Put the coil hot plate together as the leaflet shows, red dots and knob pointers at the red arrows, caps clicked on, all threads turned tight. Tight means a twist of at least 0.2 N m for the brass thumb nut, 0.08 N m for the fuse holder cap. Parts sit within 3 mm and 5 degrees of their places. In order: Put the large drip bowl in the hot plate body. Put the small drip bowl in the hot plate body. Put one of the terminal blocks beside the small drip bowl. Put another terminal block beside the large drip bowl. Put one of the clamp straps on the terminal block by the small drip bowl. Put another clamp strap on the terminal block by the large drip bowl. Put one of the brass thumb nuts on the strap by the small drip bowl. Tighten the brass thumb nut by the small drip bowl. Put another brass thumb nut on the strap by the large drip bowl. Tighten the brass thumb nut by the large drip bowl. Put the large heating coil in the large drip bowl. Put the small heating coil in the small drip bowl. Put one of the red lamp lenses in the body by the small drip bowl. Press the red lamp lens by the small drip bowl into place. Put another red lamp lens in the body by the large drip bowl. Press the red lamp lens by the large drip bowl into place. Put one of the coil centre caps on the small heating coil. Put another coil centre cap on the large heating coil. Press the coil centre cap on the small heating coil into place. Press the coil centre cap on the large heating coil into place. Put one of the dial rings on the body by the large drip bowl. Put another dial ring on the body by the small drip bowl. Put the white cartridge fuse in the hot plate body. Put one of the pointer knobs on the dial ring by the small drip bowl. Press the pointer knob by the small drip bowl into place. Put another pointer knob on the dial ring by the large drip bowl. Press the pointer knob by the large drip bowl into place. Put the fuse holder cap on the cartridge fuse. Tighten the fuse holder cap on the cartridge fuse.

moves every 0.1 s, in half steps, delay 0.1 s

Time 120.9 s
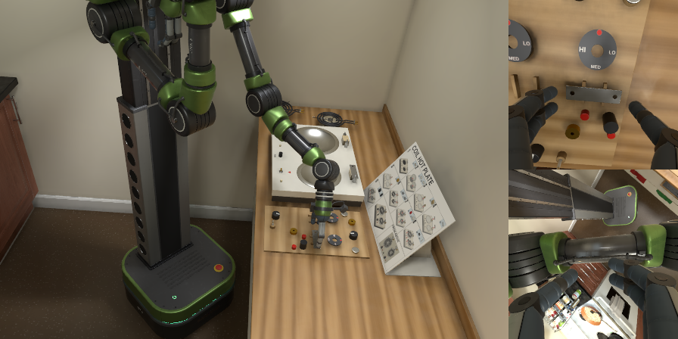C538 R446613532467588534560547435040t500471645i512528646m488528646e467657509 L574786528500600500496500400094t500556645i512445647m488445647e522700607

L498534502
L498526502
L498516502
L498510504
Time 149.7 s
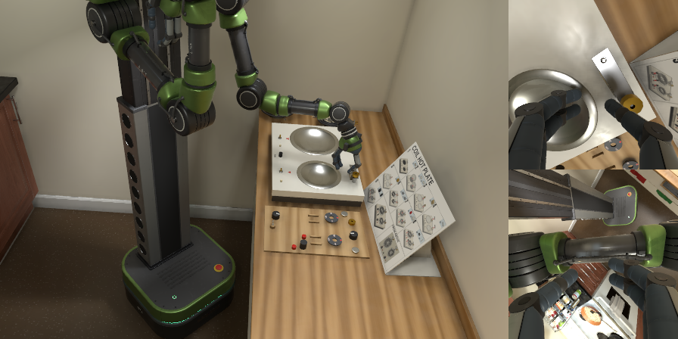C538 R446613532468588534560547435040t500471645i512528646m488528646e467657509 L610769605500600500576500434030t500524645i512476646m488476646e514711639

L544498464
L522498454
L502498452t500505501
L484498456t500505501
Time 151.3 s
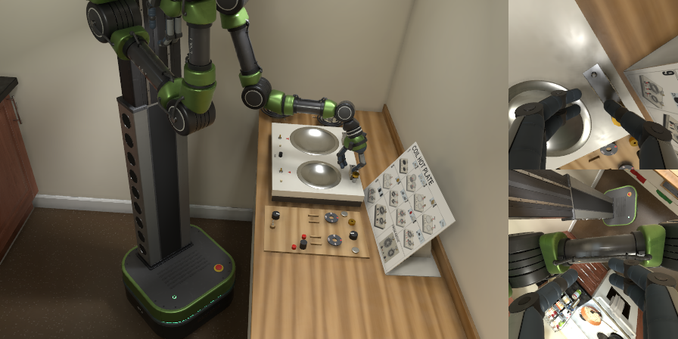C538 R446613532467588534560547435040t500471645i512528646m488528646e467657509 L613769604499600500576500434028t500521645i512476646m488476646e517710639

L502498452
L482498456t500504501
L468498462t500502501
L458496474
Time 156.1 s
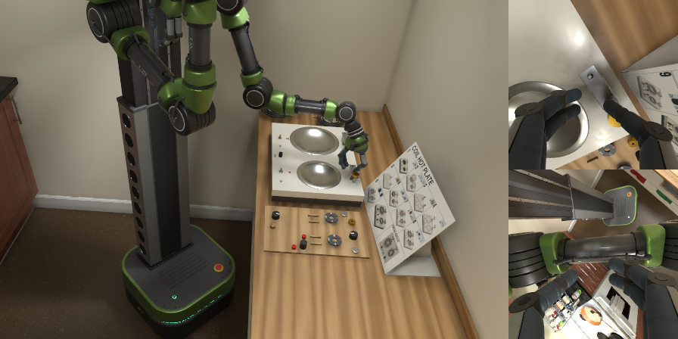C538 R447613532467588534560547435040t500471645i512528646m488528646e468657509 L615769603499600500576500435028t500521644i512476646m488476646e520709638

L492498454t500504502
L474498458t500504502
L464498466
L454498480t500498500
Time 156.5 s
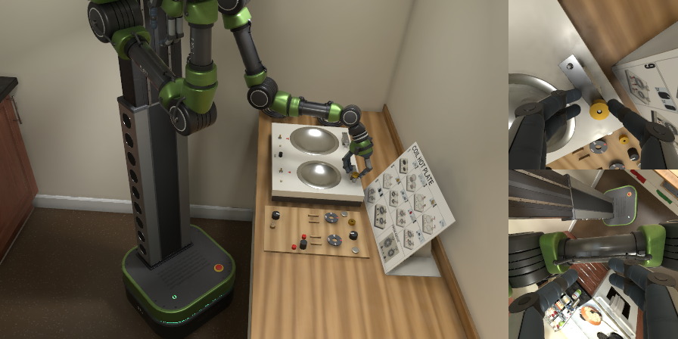C538 R447613532467588534560547435040t500471645i512528646m488528646e467657509 L616769596500600500576500435035t500528647i512476646m488476646e520709636

L452498494
L464498502t500496499
hold
hold
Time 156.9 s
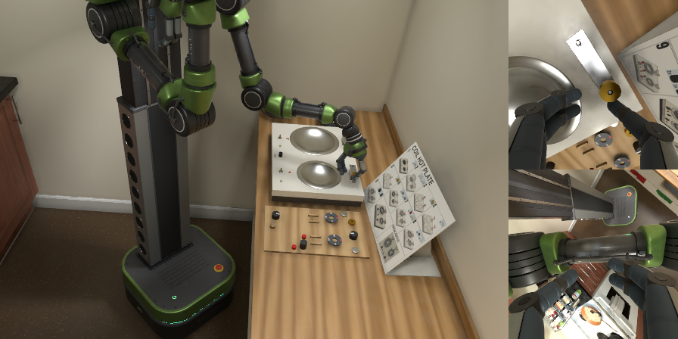C538 R446613532468588534560547435040t500471645i512528646m488528646e467657509 L609769595500600500575500434032t500526646i512476646m488476646e515711637

hold
hold
hold
L478496518
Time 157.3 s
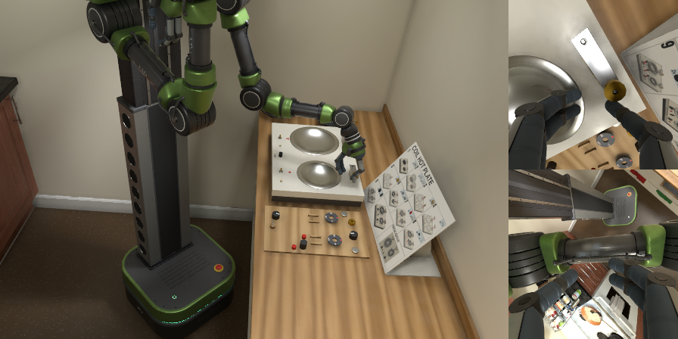C538 R446613532467588534560547435040t500471645i512528646m488528646e467657509 L609769595499600500575500434031t500524646i512476646m488476646e515711637

L466496540
L487498564
L523498572
L552498544
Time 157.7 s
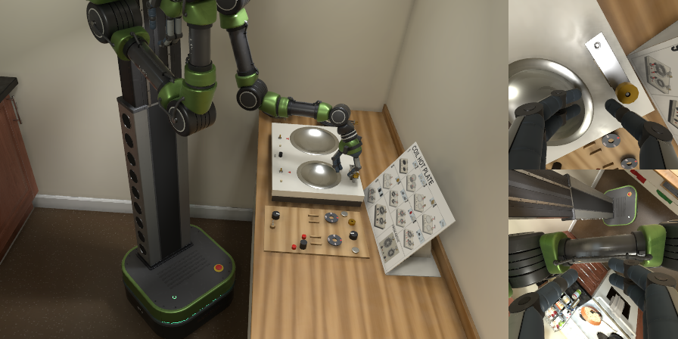C538 R446613532467588534560547435040t500471645i512528646m488528646e467657509 L606769601500600500575500434031t500524646i512476646m488476646e511712640

L562500503
L552500472
L534498458t500501500
L512498454
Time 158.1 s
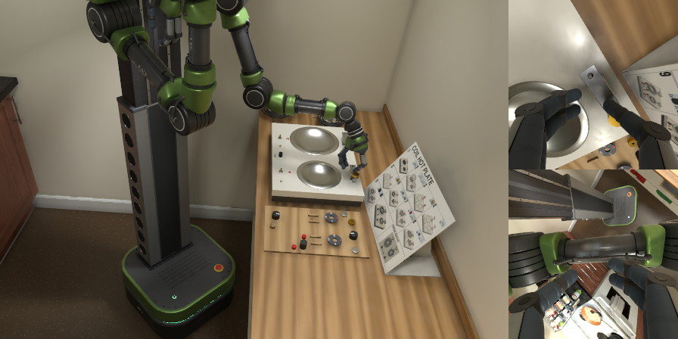C538 R446613532467588534560547435040t500471645i512528646m488528646e467657509 L615769604499600500576500434028t500521645i512476646m488476646e518710638

L492498454t500505501
L474498458t500505500
L462498468t500502500
L454498482t500499500
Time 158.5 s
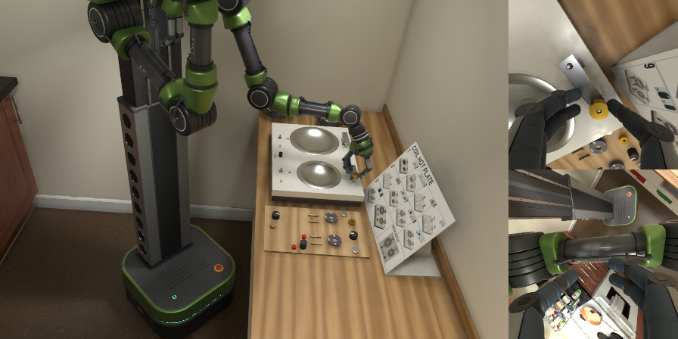C538 R447613532467588534560547435040t500471645i512528646m488528646e467657509 L616769597499600500576500435034t500528646i512476646m488476646e521709636

L454498492t500497500
L472498486t500496499
L498498478
L536498490
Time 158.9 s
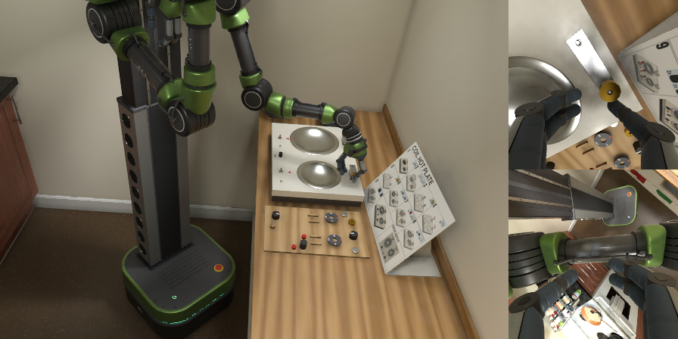C538 R446613532468588534560547435040t500471645i512528646m488528646e467657509 L610769594500600500575500434033t500526645i512476646m488476646e516710636

L560498513t500499500
L548498534
L518498540
L490498520
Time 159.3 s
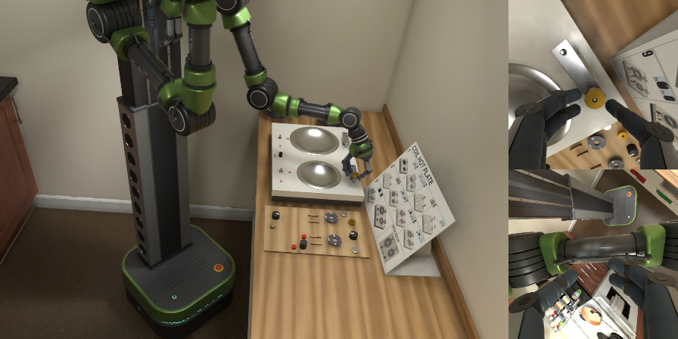C538 R447613531467588534560547435040t500471645i512528646m488528646e467657509 L617769595499600500576500434031t500525645i512476646m488476646e522708635

L476498498
L468498484
L462498482
L456500492
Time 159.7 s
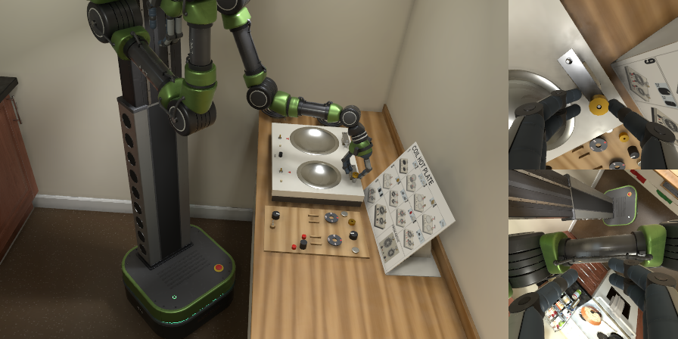C538 R446613532467588534560547435040t500471645i512528646m488528646e468657509 L615769596500600500576500435035t500528646i512476646m488476646e519709636

L456500500t500495499
L474500490t500493499
L500498478t500492499
L534496486
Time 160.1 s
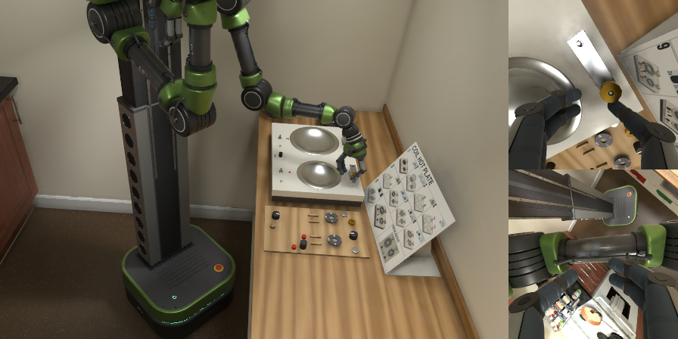C538 R446613532467588534560547435040t500471645i512528646m488528646e467657509 L610769594499600500575500434031t500524645i512476646m488476646e516710636

L554498504t500501500
L546498514
L528498512
hold
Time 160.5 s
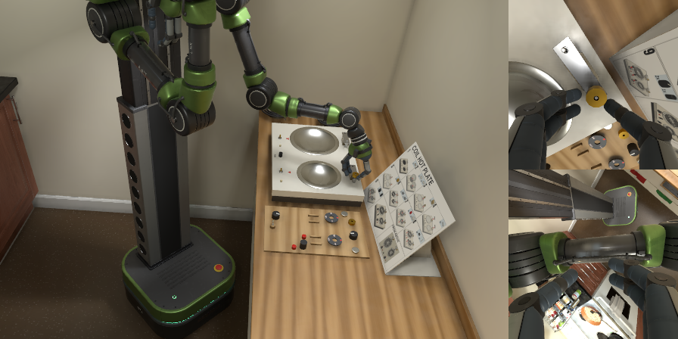C538 R447613532467588534560547435040t500471645i512528646m488528646e467657509 L617769594499600500576500434031t500524645i512476646m488476646e522708635

hold
hold
hold
Lt500495500i500504500m500505500
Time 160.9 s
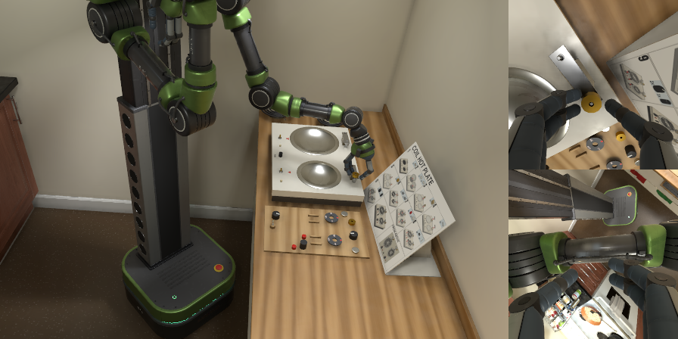C538 R446613532467588534560547435040t500471645i512528646m488528646e467657509 L617769594499600500575500434031t500524645i512476646m488476646e523708635

hold
Lt500495500i500504500m500505500
L498498502t500495500i500504500m500505500
Lt500495500i500504500m500505500
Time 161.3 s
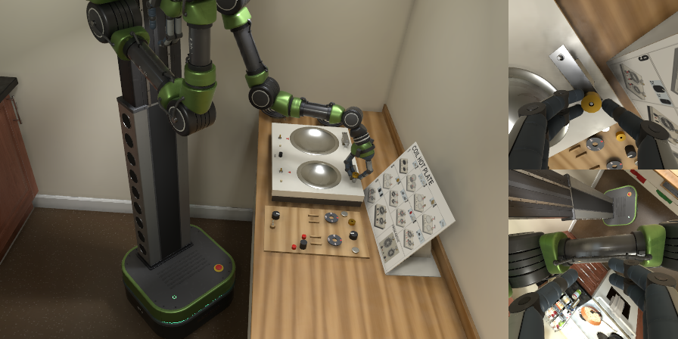C538 R446613532467588534560547435040t500471645i512528646m488528646e467657509 L618769594499600500575500434021t500519645i512480646m488481647e523708635

Lt500499500i500500501m500501500
Lt500487494i500510496m500510496
Lt500474486i500520491m500521491
Lt500465478i500527487m500528486
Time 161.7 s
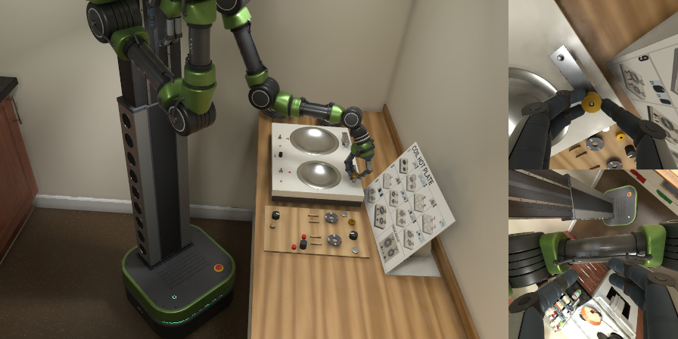C538 R446613532467588534560547435040t500471645i512528646m488528646e467657509 L618769594499600500576500434016t500516645i512483646m488484646e523708635

hold
L494496502500522498500t500468480
L494496502500564500500t500468481i500527487
L494496502500590500500
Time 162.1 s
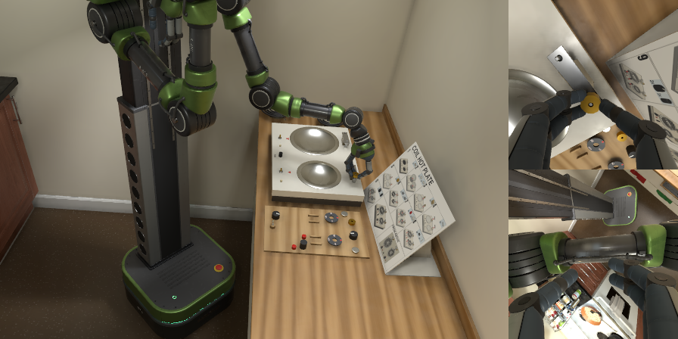C538 R447613532467588534560547435040t500471645i512528646m488528646e467657509 L618769594500600500572500431015t500515644i512483646m488485646e523708635

L494496502498596500500
L494496502498586498500
L494496502498578498500
L494496504498572500500
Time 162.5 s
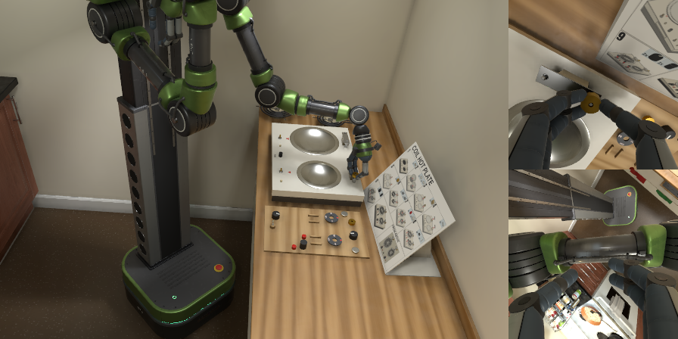C538 R446613532467588534560547435040t500471645i512528646m488528646e467657509 L617769594500600501527501404015t500515644i512483646m488485646e529705635

L494496504498572500500
L494496504498572500500
L494496504498572500500
L496494504498564500500
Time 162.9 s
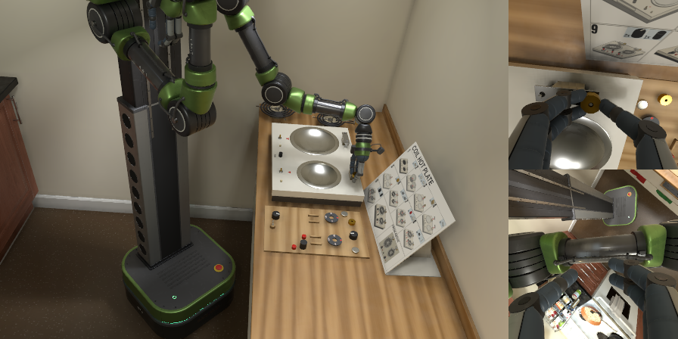C538 R446613532467588534560547435040t500471645i512528646m488528646e467657509 L617769594500600500489500401015t500515644i512483646m488485646e535701634

L496494504498550502500
L496494504500538502500
L496496504500530500500
L496496504500526500500
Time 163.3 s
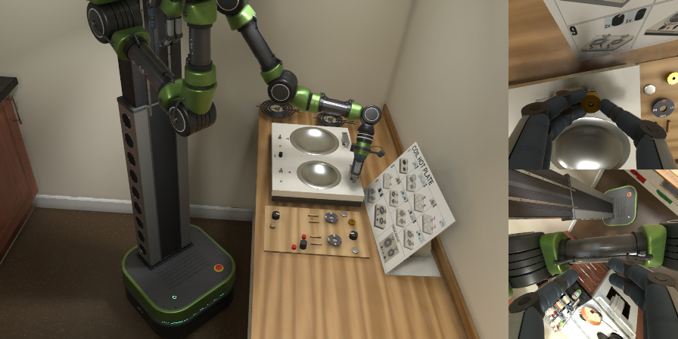C538 R446613532467588534560547435040t500471645i512528646m488528646e467657509 L616769594500600500466500406015t500516644i512483646m488486645e540698633

L498498502500492500500
L500496500m500522490
Li500529486m500518491
hold
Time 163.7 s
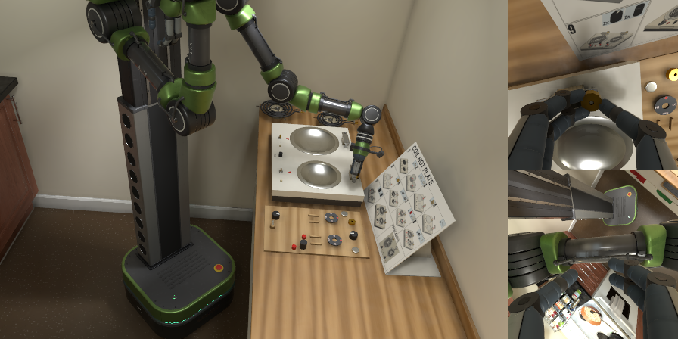C538 R446613532468588534560547435040t500471645i512528646m488528646e467657509 L616769595500600500468500405013t500515644i512482646m488489644e540698633

hold
Lt500483492i500516494m500510496
Lt500501500i500501500m500501500
Lt500501500i500499500m500499500
Lt500502500i500498500m500498500
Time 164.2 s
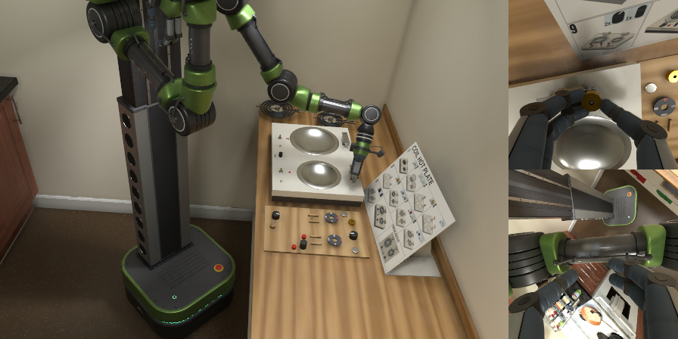C538 R446613532467588534560547435040t500471645i512528646m488528646e467657509 L616769595499600500469500405016t500518644i512481646m488488645e539699633

Lt500502500i500497500m500497500
Lt500504500i500495500m500492500
Lt500506500i500495500m500489501
Lt500505500i500498500m500489501
Lt500503501m500494501
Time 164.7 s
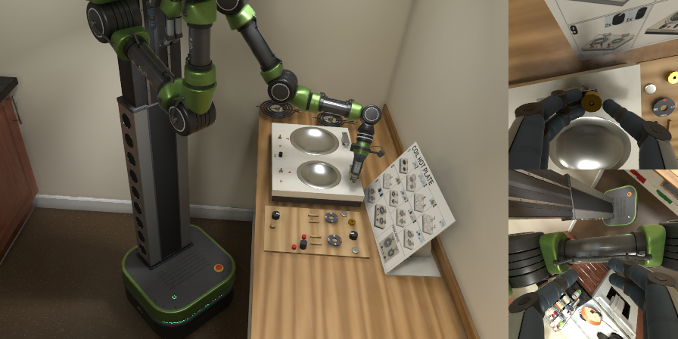C538 R446613532467588534560547435040t500471645i512528646m488528646e467657509 L617769595499600500469500405030t500523645i512475646m488479646e539699633

Lm500499501
hold
L496492500
L496478494500496500500
L492458480500486500500
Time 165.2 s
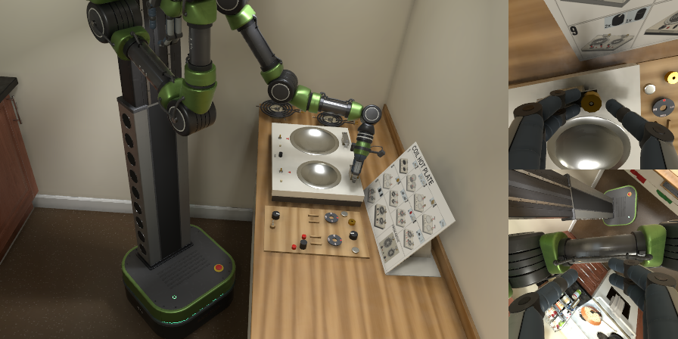C538 R446613532467588534560547435040t500471645i512528646m488528646e467657509 L617768594499600500470500405033t500525645i512475646m488476647e539699633

L488450456500460500500
L481458428500426498500
L477476408500398498500
L475490400498384498500
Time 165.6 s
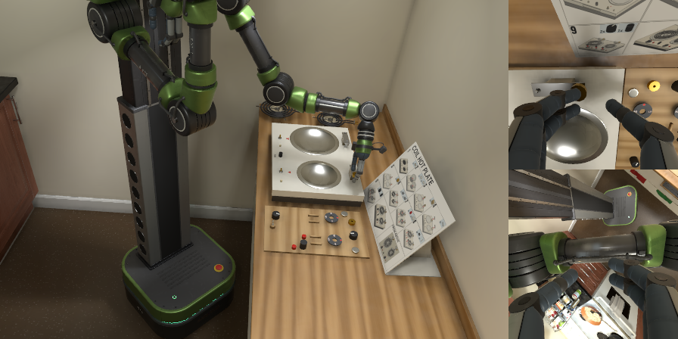C538 R447613532467588534560547435040t500471645i512528646m488528646e467657509 L615762585500600501501501400033t500525645i512475646m488476647e533702631

L475504404496388498500
L479518414496404498500
L483532430496428498500
L488540454498452498500
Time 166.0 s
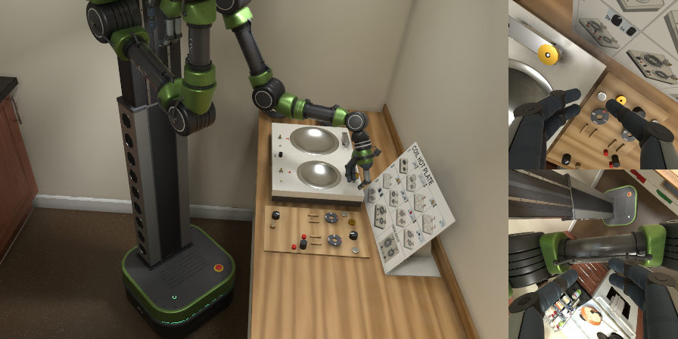C538 R446613532467588534560547435040t500471645i512528646m488528646e467657509 L612764571500600500553500416033t500525645i512475646m488476647e526705627

L492536474
L496522490500488500500
hold
L498502500
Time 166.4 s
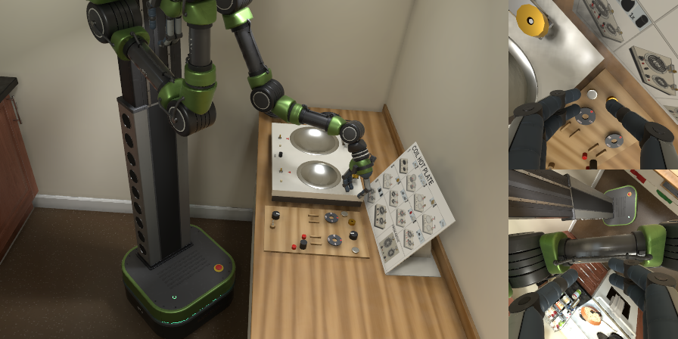C538 R446613532467588534560547435040t500471645i512528646m488528646e467657509 L611769568500600500563500422033t500525645i512475646m488476647e525705625

hold
hold
B501499500
B507493500
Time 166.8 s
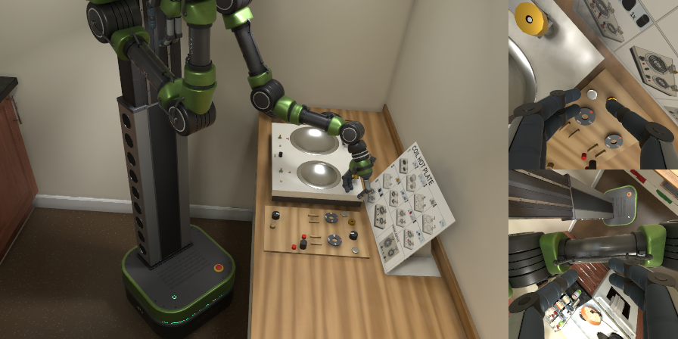C538 R446613532467588534560547435040t500471645i512528646m488528646e467657509 L611769568500600500563500422033t500525645i512475646m488476647e525705625

B518483501
B527475502
B530472502
B525477502
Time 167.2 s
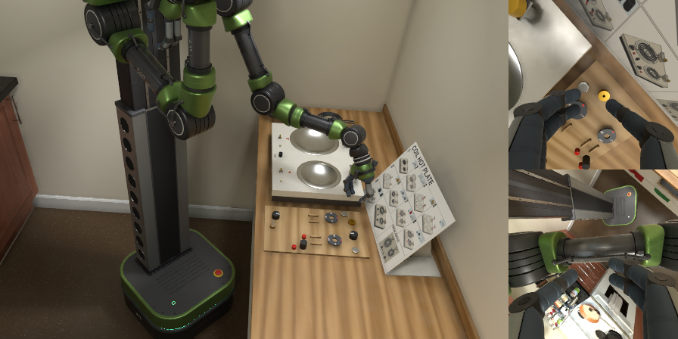C538 R447613519467588533560547435040t500471645i512528646m488528646e467657496 L611769556500600500563500423033t500525645i512475646m488476647e525704612

B514487501
hold
hold
hold
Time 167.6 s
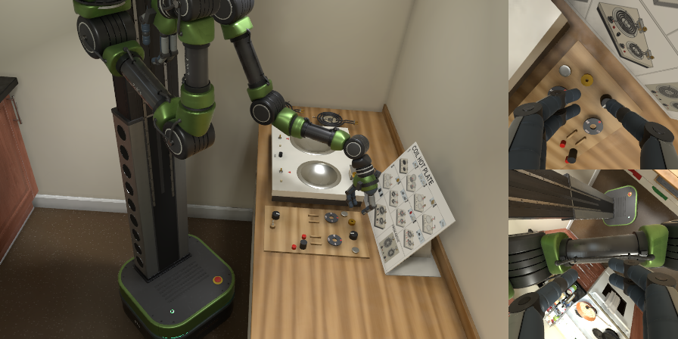C538 R446614510467588534560547436040t500471645i512528646m488528646e468657491 L611770549500600501563501423033t500525645i512475646m488476647e525705607

hold
hold
hold
hold
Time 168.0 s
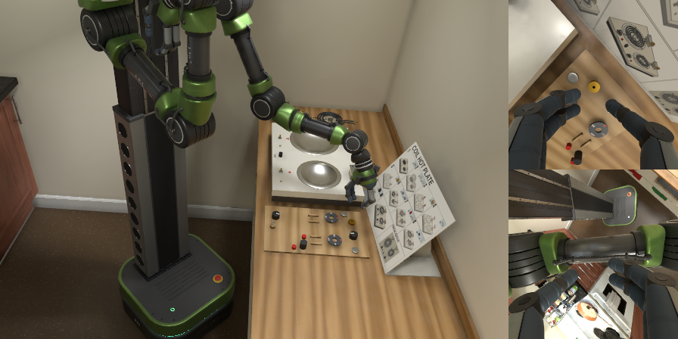C538 R447613516467589533560547435040t500471645i512528646m488528646e468657492 L611769553500600499563500423033t500525645i512475646m488476647e525705608

hold
hold
hold
hold
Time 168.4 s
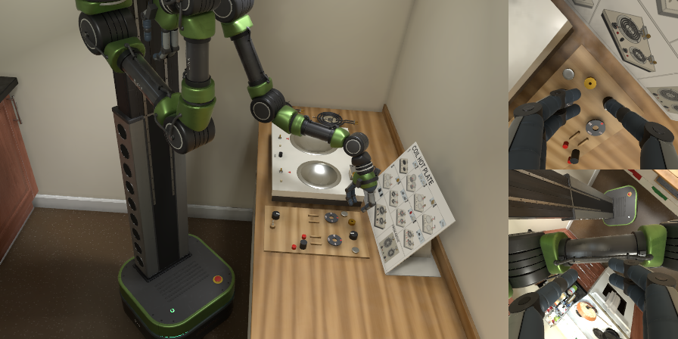C538 R446613514467588533560547435040t500471645i512528646m488528646e468657491 L611769551500600500563500423033t500525645i512475646m488476647e525705608

hold
hold
L498514496
L496530498
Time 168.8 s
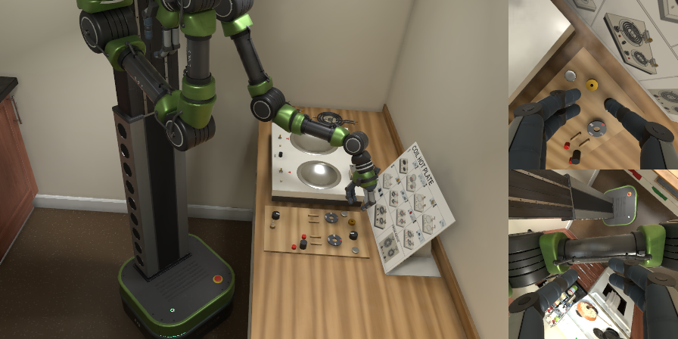C538 R447613514467588533560547435040t500471645i512528646m488528646e468657492 L611770551500600500563500423033t500525645i512475646m488476647e525705608

L494550500
L494560502500502500500
R496498506 L494558500
L496546500
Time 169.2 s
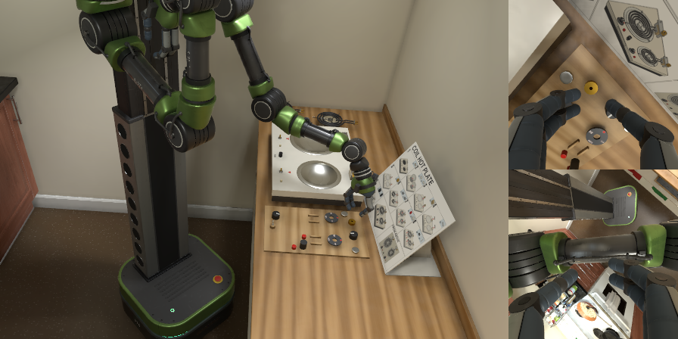C538 R447613514467588533560547435040t500471645i512528646m488528646e468657492 L611777551500600500563500422033t500525645i512475646m488476647e526704607

L496528498
hold
hold
hold
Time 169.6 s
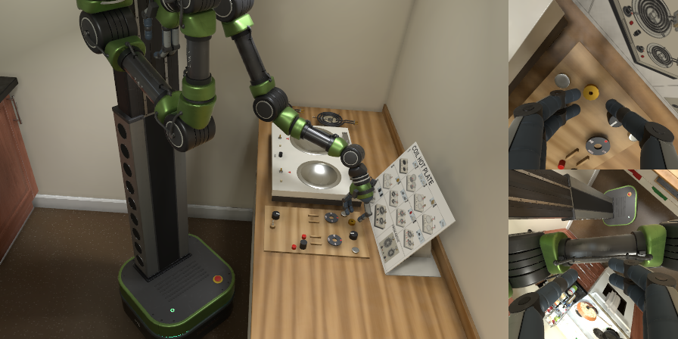C538 R447613514467588533560547435040t500471645i512528646m488528646e468657492 L611782551500600500563500422033t500525645i512475646m488476647e527703606

hold
hold
hold
L498512502
L498524504
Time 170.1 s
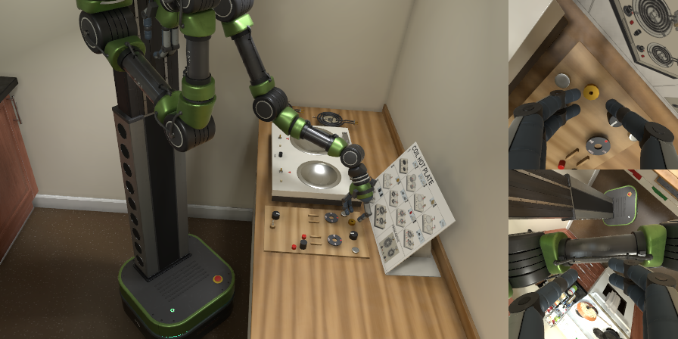C538 R447613514467588533560547435040t500471645i512528646m488528646e468657492 L611782551500600500563500422033t500525645i512475646m488476647e527703606

L498536504
L498538504500500498500
L498534504
L498526504
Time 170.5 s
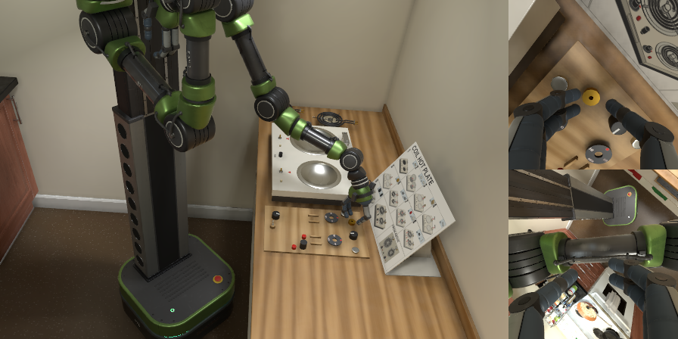C538 R447613514467588533560547435040t500471645i512528646m488528646e468657492 L611788551500600500563500422033t500525645i512475646m488476647e529702606

L498516502
hold
hold
hold
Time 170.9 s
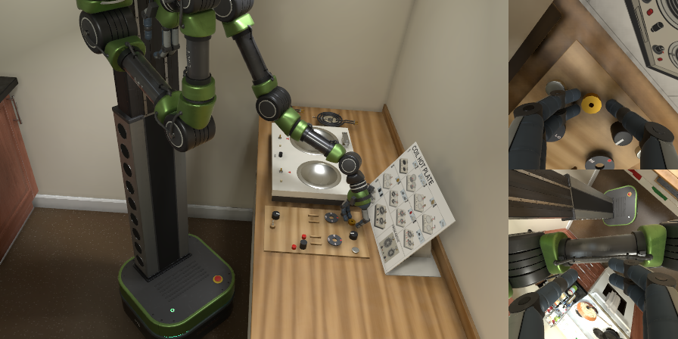C538 R447613514467588533560547435040t500471645i512528646m488528646e468657492 L611791551500600500563500422033t500525645i512475646m488476647e530702605

hold
Lt500495500i500504500m500505500
hold
Lt500495500i500504500m500505500
Lt500495500i500504500m500505500
